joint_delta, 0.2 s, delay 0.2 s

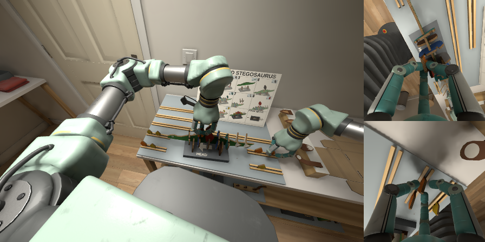R joints 92 47 -110 97 -115 86 15, 508 -285 53, -1 0 -100, -99 -16 1, 23, tips 0 -20 147, 17 10 146, -17 10 146. L joints 90 22 -80 116 -129 124 67, 405 55 192, -1 1 -100, 96 29 0, 2, tips 0 12 146, 6 -5 144, -5 -5 145. Torso joints 353. Base. Camera 100 26 585, 62 23 -75, 35 -94 0

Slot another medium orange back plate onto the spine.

R501499501501500502502501t500500500i500500500m500500500 L500503500503500500500500t500484492i486510490m515511489 B500500500
